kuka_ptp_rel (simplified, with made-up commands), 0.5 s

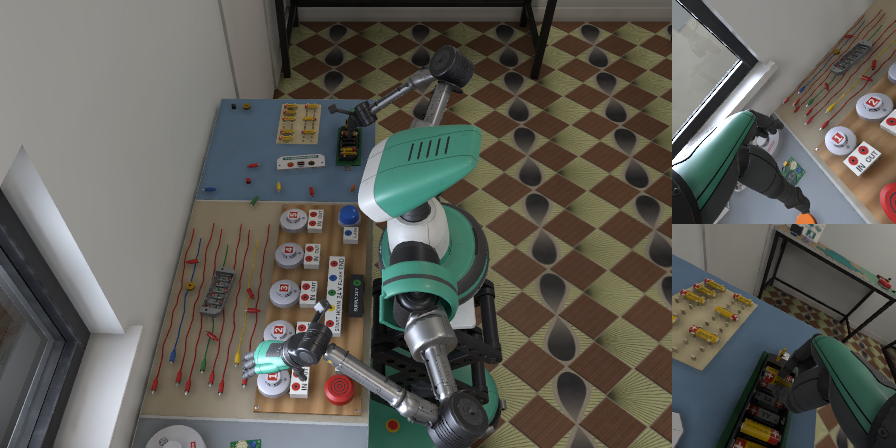R joints 44 136 -76 129 46 -45 131, 244 -626 44, 23 -6 -97, -2 -100 6, 2, tips 15 34 124, 16 58 125, 7 45 63, -10 43 56, -22 42 51. L joints 101 110 -61 128 105 -77 7, 359 375 245, 0 0 -100, -97 26 0, 96, tips 15 12 123, 21 -106 124, 4 -106 125, -13 -107 122, -28 -104 102. Torso joints 220. Base. Camera 144 1052 1563, 6 -64 -77, -100 -6 -4

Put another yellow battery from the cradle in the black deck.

R: PTP_REL {A1 0.16, A2 -1.25, A3 -0.91, A4 -0.39, A5 -1.62, A6 -0.30, A7 1.16}
R: GRIP(0.0)
R: SET_thumb({thumb_x -0.1, thumb_y -6.7, thumb_z 3.0})
R: SET_index({index_x -1.1, index_y 5.8, index_z 2.8})
